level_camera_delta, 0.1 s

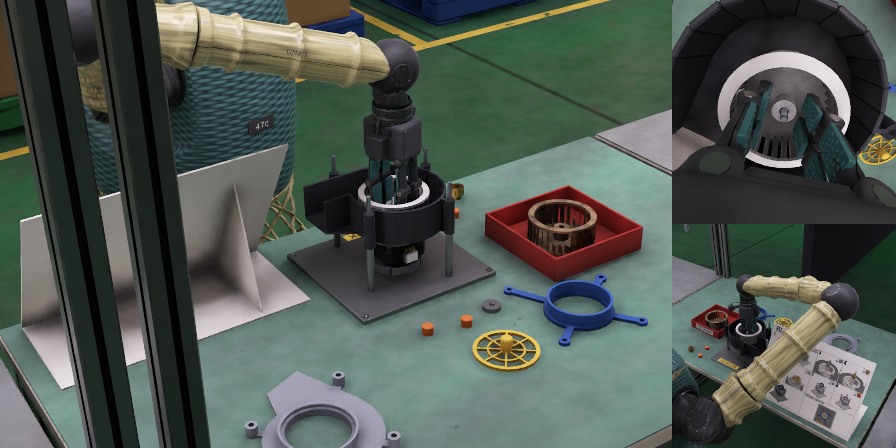R 57 854 1610, 0 100 0, 77 0 -64, 37. Base. Camera 987, -2 49 87, 100 4 0

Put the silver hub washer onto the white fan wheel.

R500468500500500500500 B500500500
